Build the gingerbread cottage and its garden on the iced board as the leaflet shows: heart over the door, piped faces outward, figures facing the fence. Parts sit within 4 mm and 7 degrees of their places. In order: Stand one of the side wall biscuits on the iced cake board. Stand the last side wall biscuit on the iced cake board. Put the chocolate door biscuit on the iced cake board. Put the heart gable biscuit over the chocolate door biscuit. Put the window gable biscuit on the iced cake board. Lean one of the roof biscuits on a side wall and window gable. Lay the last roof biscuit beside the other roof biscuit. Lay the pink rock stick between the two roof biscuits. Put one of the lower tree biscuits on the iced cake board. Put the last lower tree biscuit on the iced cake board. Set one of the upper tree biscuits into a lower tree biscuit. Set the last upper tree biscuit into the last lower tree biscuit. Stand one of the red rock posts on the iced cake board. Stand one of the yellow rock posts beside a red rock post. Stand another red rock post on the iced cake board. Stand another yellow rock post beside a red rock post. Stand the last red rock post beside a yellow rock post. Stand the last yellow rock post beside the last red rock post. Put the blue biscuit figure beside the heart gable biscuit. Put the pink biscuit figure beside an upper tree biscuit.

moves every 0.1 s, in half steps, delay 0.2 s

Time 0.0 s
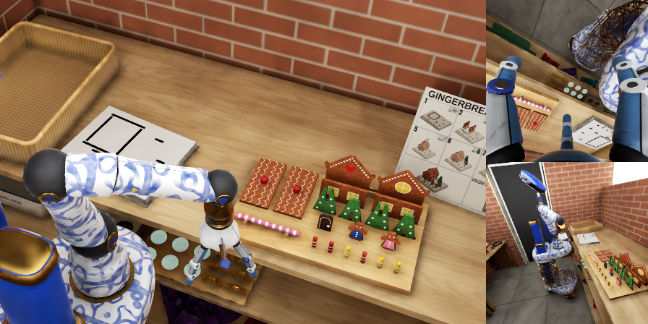C545 R495799467501600500407501536142t500418647i571541647m429541647e418715453

hold
R500494500
R500484500e500484500
R500468500e502466501
R500456500e500456500
R500446500e497458497
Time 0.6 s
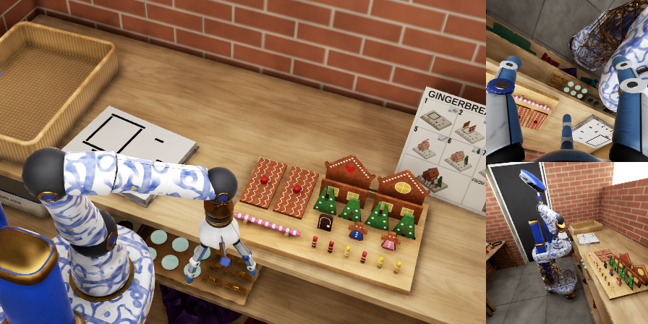C545 R495797467501600500407501536142t500418647i571541647m429541647e418714453

R500450500e498458499
R500458500e500458500
R500460500e502458501
R500458500e500458500
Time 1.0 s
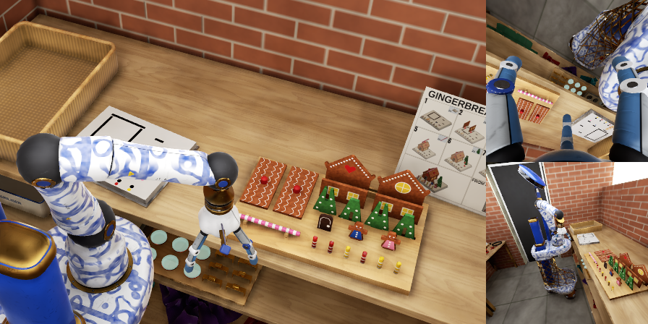C545 R495786467501600500407501536142t500418647i571541647m429541647e417704453

R500460500e500458500
R500460500e502458501
R500468500e503458503
R500480500e503468503
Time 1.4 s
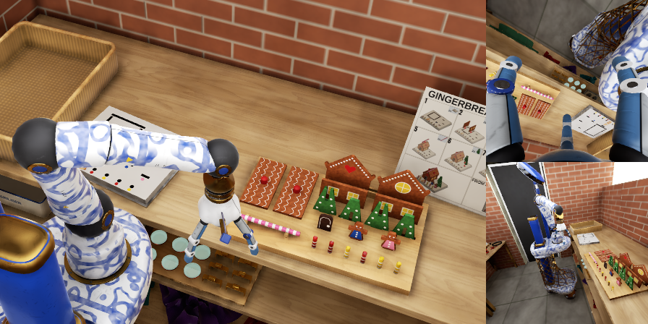C545 R495777467501600500407501536142t500418647i571541647m429541647e417695453

hold
hold
hold
hold
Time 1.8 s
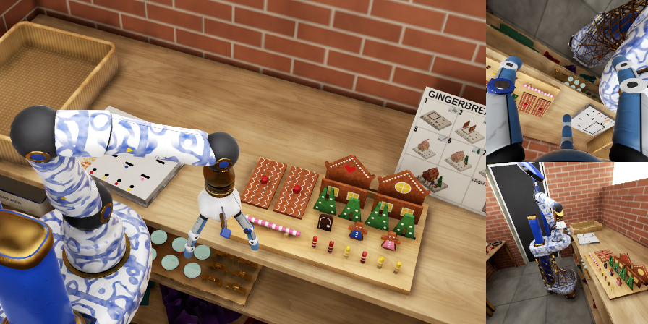C545 R495774467501600500407501536142t500418647i571541647m429541647e418689453

hold
B501497500
B505487500
B509473500
R507502501 B514460500
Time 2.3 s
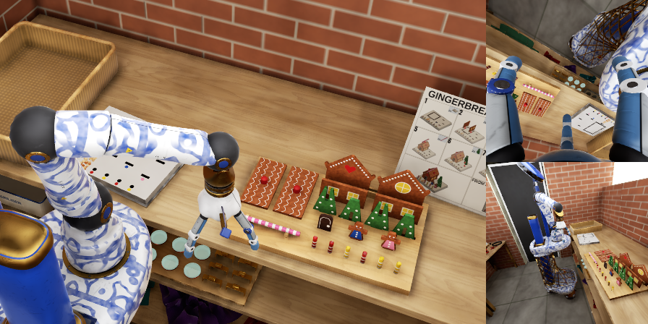C545 R495774467501600500407501536142t500418647i571541647m429541647e418689453

B517452500
B519447500
B519446500
B518448500
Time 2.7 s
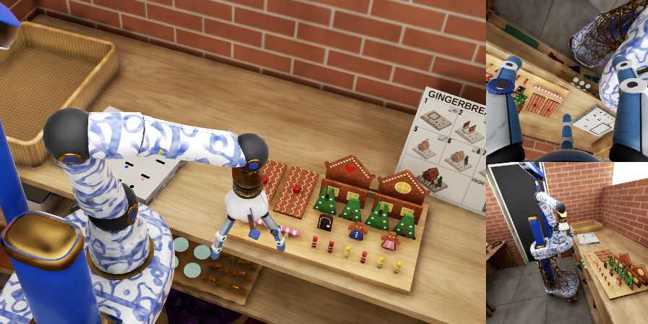C545 R513774467501600500407501536142t500418647i571541647m429541647e435689453

B515455500
B512466500
B507480500
hold
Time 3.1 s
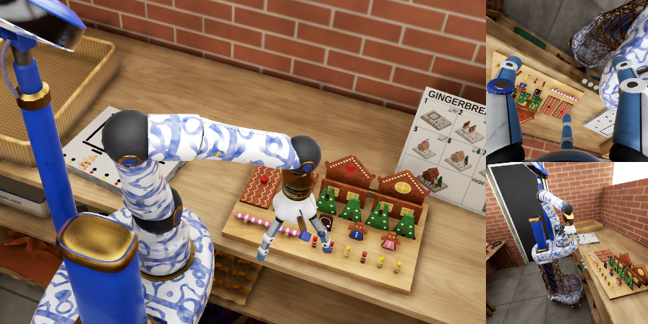C545 R536774466501600500407500536142t500418647i571541647m429541647e458689452

hold
hold
hold
hold
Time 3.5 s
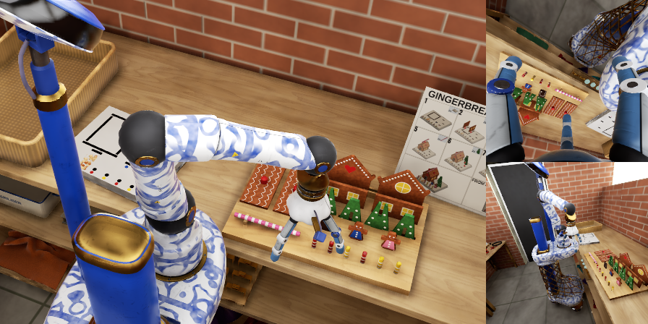C545 R541774466501600500407501536142t500418647i571541647m429541647e464689452

hold
hold
hold
R502498501
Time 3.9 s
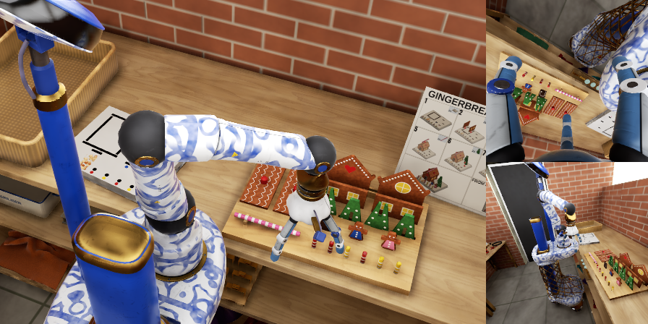C545 R541774466501600500407501536142t500418647i571541647m429541647e464689452

R507492503497506497500
R521478512494516495500
R537462525490528490500
R554452541489540486500e519482569
R568446563488550480500e529480591
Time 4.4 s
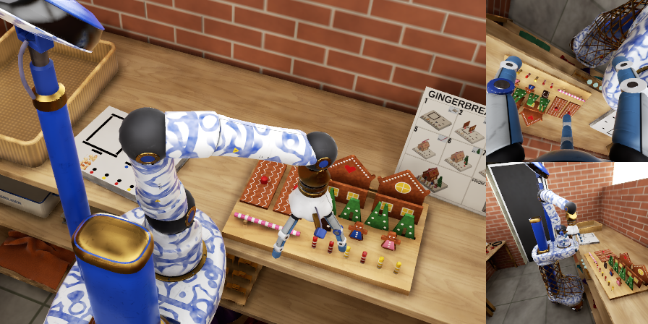C545 R543771467503600498409503541142t500418647i571541647m429541647e464688455

R576452587489556478500e542486601
R580464611492558478500e554494608
R582486636498560477500e568506612
R580516655505562481500e579518608
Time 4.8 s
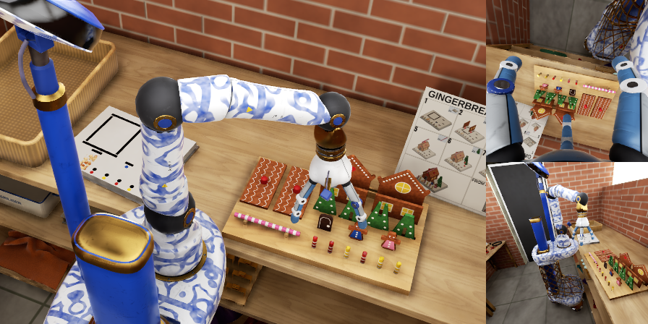C545 R557760480513598486430519569142t500418647i571541647m429541647e471684473

R571544663511562486500e589532600
R558570666518562491500e591544587
R543588659523560498500e591552572
R529594642525556505500e587554555
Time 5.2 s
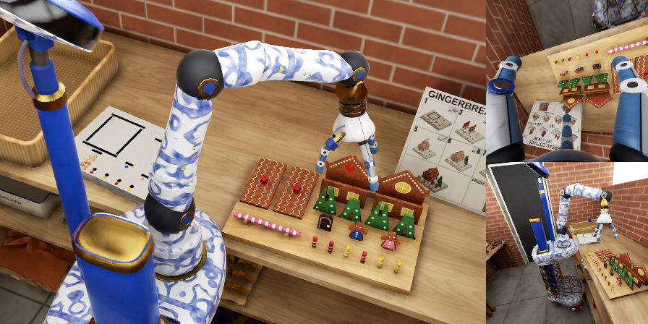C545 R574762512517597480471524593142t500418647i571541647m429541647e488688497

R517590622525552507500e578554540
R508578602522548510500e565550527
R503562579520538511500e551542516
R501544555516528508500e536530506
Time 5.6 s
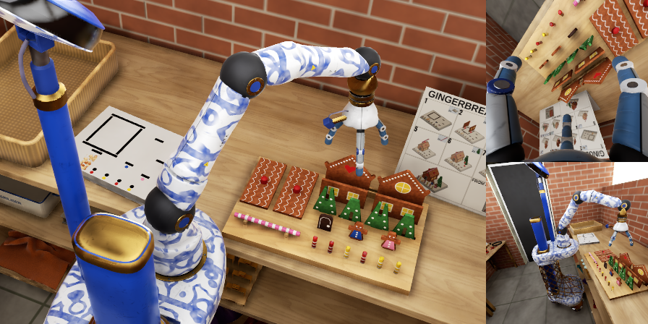C545 R581782543508599490513509599142t500418647i571541647m429541647e507700511

R500524528509516505500e520516501
R500508510504506501500
hold
hold
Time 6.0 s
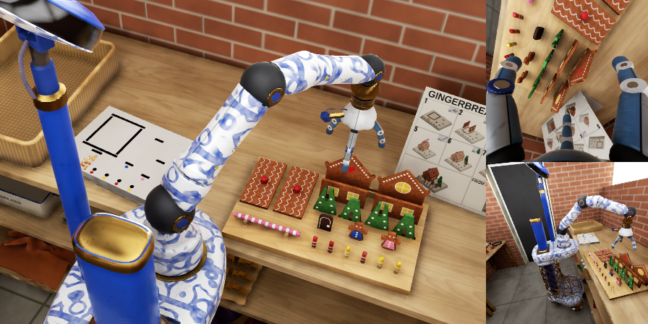C545 R582792556500600499534501594142t500418647i571541647m429541647e516708513

hold
R500490500
R500484500
R500492500
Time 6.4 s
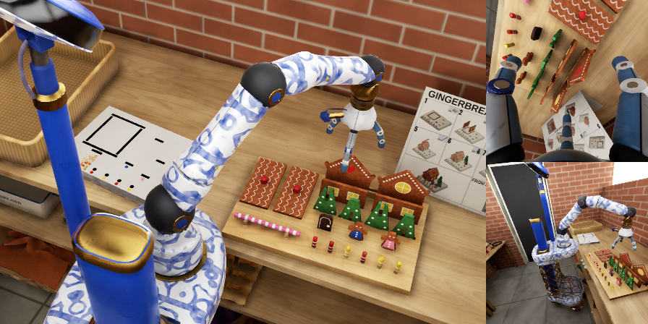C545 R582792556500600500535500594142t500418647i571541647m429541647e516708513

R501508498t500503500i498499500m502499500
R503532500t500508500i493496500m507496500
R503554500t500512500i490494500m510494500
R503576500t500511500i490495500m510494500
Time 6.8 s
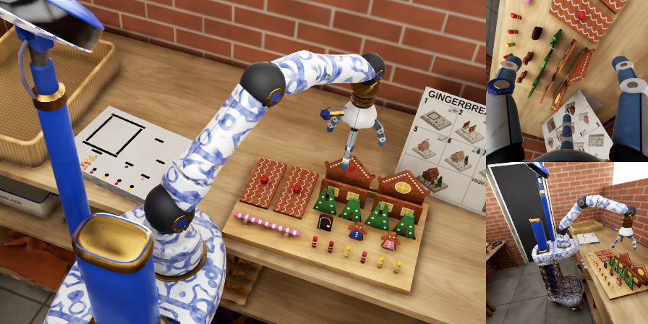C545 R582791556500600500535500594142t500419647i570541647m430541647e516707513

R504590498t500508500i491495500m509495500
R503588500501500498500t500506500i491495500m509495500
R501578498t500505500i491494500m509495500
R500562500t500505500i491494500m509495500
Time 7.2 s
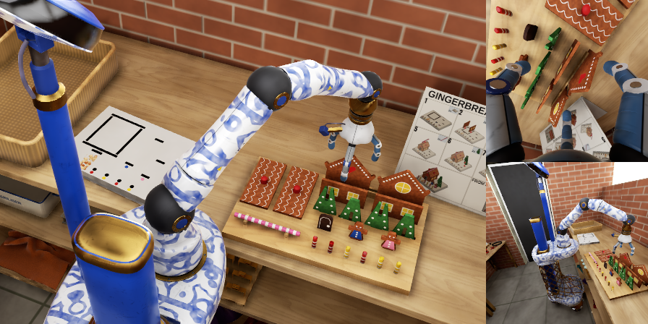C545 R583807556500600499535500594120t500432647i559534647m441534647e520712516

R500546500t500506500i491494500m509495500
R498524499t500507500i490495500m510494500
Rt500508500i490495500m510494500
R500498500t500509500i490495500m510494500
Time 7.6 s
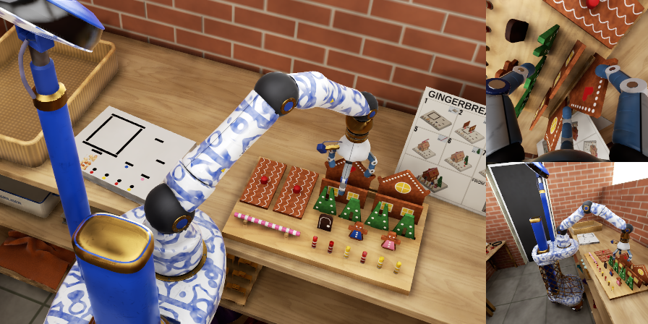C545 R583821556500600500535500594099t500439647i548527647m452528647e524717518

Rt500509500i490494500m510494500
Rt500508500i489494500m511494500
Rt500509500i489493500m511494500
Rt500512500i489493500m511494500
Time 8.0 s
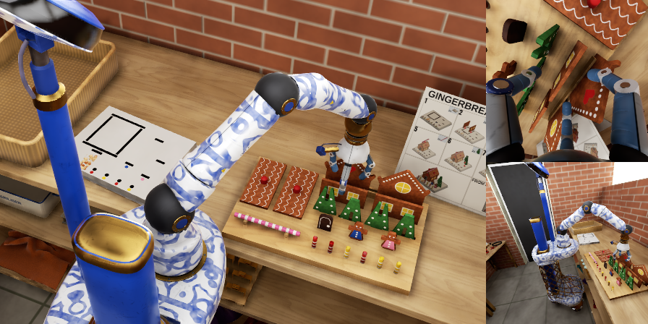C545 R583822556501600500535500594075t500449647i537521647m463521647e524718518

Rt500512500i490494500m510494500
Rt500513499i495497499m505497499
Rt500513499i496498499m504497499
Rt500504499i497499499
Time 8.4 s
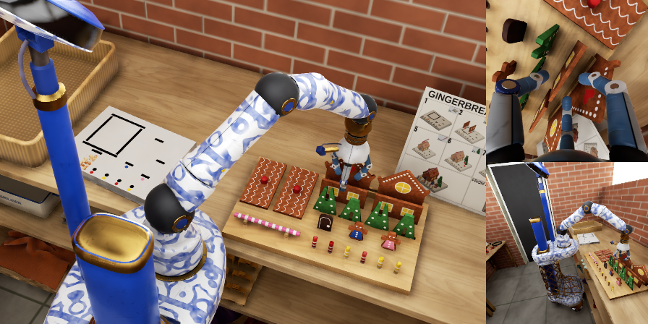C545 R583822556501600500535500594047t500462647i524514647m476514647e524718518

Rt500502499i493496498m507496498
Rt500502500i499499500m501500500
hold
Rt500503501m498501501
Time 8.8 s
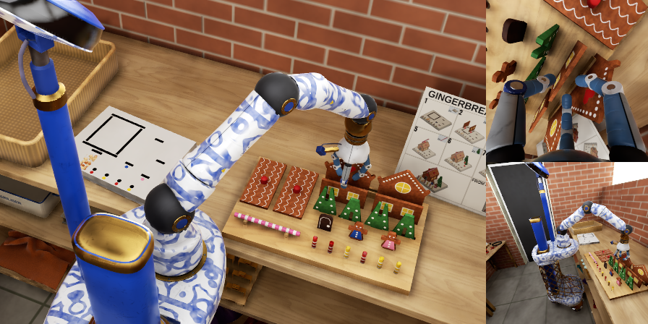C545 R583822556501600500535500594034t500471646i520511646m480511646e524718518

R500504500502498501500t500504501
R500514500503498500500t500502499i496498498m504497498
R498522499t500501500i500501500m500500501
R498526499t500501500m499501501
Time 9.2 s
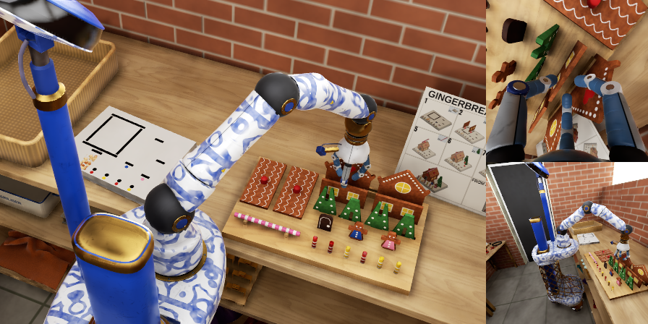C545 R583822556500600500534499594031t500475647i520511646m480511646e524718518

R500528500i502501501
R500528500m499501500
R499526502
R498520499
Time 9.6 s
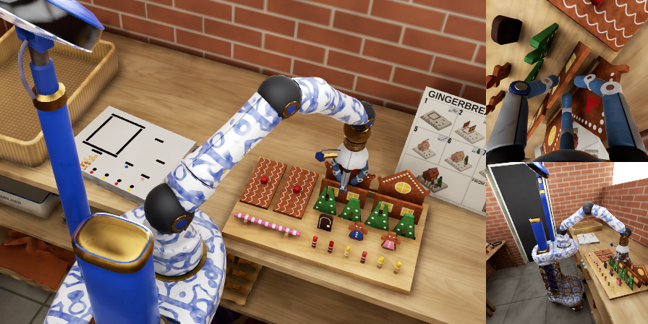C545 R583828556501600501534499594030t500477647i519511646m480511647e525720518

R500512500
R500506500
hold
hold
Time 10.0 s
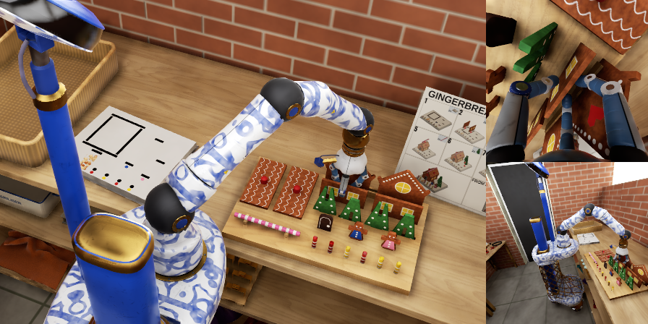C545 R583832556501600501534499594030t500477647i519511646m480512647e527722519

Rt500505500i497498500m504498500
Rm504497500
Rt500505500i496498500m504497500
Rt500505500i496498500m505497500
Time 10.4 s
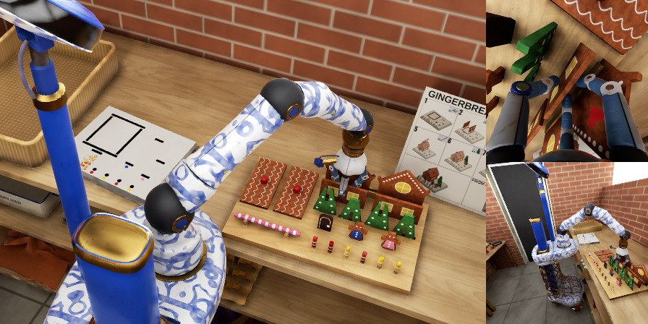C545 R583832556501600501534499594027t500479647i518511646m481511647e527722519

Rt500505500i496498500m505498500
Rt500505500i496498500m505498500
Rt500505500i496498500m505497500
Rt500500499i496497500m503498500
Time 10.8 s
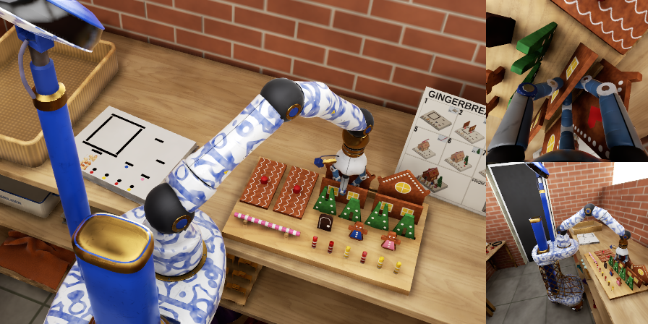C545 R583832556501600501534499594015t500485647i514508646m487508647e527722519

Rt500499499i496497500m500499499
Ri495497500
Ri495497500
Ri495496499
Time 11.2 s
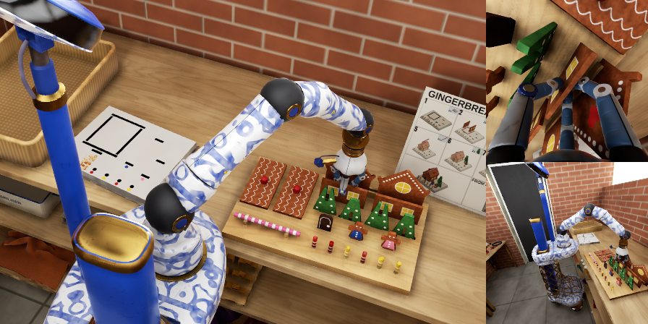C545 R583832556501600501534499594012t500485647i511507647m489507647e527722519

Ri494496499
Rt500504498i495496496m505497498
Rt500509496i490493493m510494495
Rt500512494i487491490m513492492
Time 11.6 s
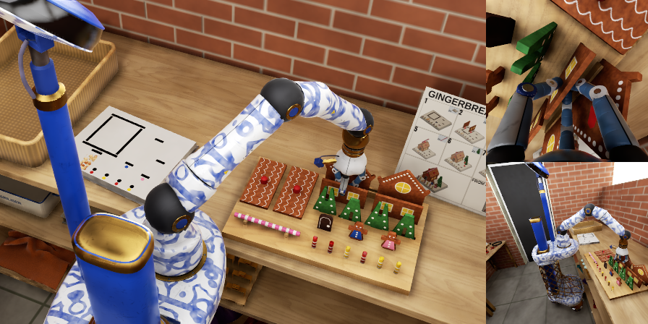C545 R583832556501600501534499594010t500484647i507505648m488507646e527722519

R500496500i489492492m510494494
R500488500
R500480500t500511495m510494494
R500474500
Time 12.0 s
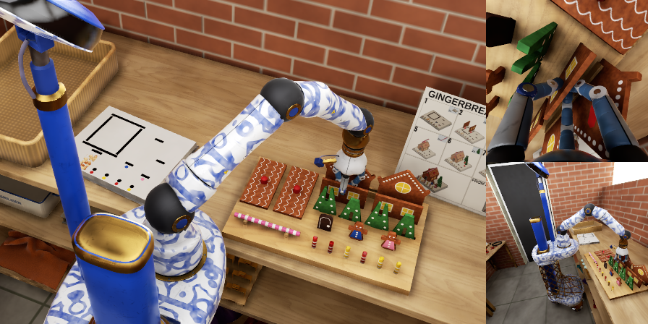C545 R583832556501600501534499594004t500485646i505505646m492505645e527722519

R496466502
R489456504500502500500
R475448508500504500500
R451446516500508500500
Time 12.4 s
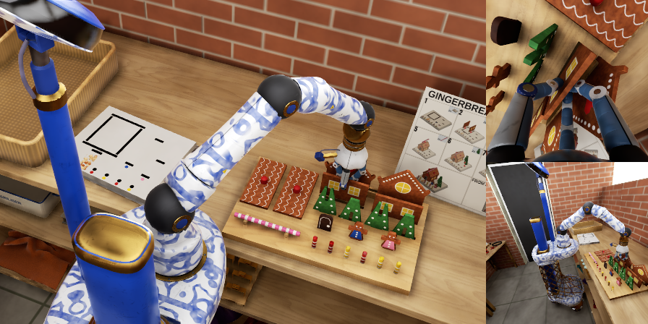C545 R582826556501600501534498594004t500486646i504505646m493505644e525719518

R429450524499512502500
R414460530499516502500
R405472534499522502500
R399482536499528502500
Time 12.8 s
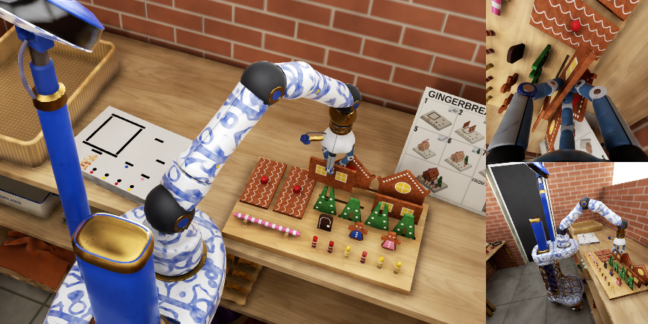C545 R570815561501600502541498591004t500486646i504505646m493505644e516710518

R399488536499530502500
R400494537499530502500
R401496536497530503500
R399498536497530503500
